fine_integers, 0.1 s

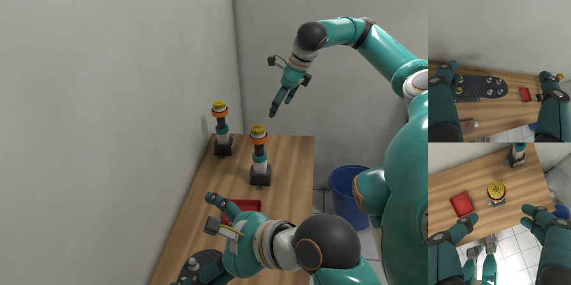R 423 -268 1095, 39 -11 -91, -19 -98 4, 70, tips 0 -44 145, 12 43 147, -12 43 146. L 416 348 1188, 83 -27 -48, -3 -90 43, 126, tips 0 75 145, 12 -74 147, -12 -74 147. Base. Camera 198 722 1650, 34 -76 -55, -93 -34 -11
42338,-26841,109550,29892,-2723,6295,6951,0,-4386,14500,1152,4286,14671,-1151,4263,14623,41560,34846,118810,23886,2534,12975,12610,0,7514,14544,1151,-7410,14652,-1151,-7410,14652,0,0,0

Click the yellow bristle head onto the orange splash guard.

42145,-26801,109334,29896,-2731,6228,7017,0,-4346,14483,1152,4350,14663,-1151,4303,14624,41582,34846,118792,23891,2539,12969,12610,0,7515,14544,1151,-7410,14652,-1152,-7410,14652,2,1,0
